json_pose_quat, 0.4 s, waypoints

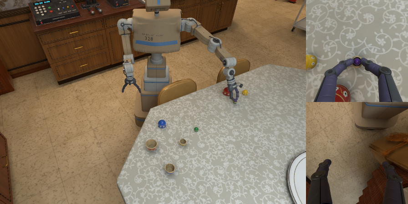R 432 -202 -4, 0 0 -100, 0 100 0, 126, tips 0 -74 146, 0 74 147. L 551 630 39, 33 36 -87, 73 -68 0, 15, tips 0 16 146, 0 -16 147. Base. Camera 1722 41 1191, -70 -3 -71, -4 100 -1
{"right": {"position": [0.432, -0.202, -0.004], "rotation": [0.001, 0.000, -1.000, 0.000], "gripper": 0.126, "thumb": [0.000, -0.074, 0.146], "index": [0.000, 0.074, 0.147]}, "left": {"position": [0.551, 0.630, 0.039], "rotation": [0.103, -0.887, -0.385, -0.233], "gripper": 0.015, "thumb": [0.000, 0.016, 0.146], "index": [0.000, -0.016, 0.147]}, "base": [0.000, 0.000, 0.000]}

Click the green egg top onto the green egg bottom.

{"left": {"position": [0.551, 0.630, 0.051], "rotation": [0.104, -0.886, -0.386, -0.233], "gripper": 0.020, "thumb": [0.000, 0.019, 0.146], "index": [0.000, -0.018, 0.147]}}
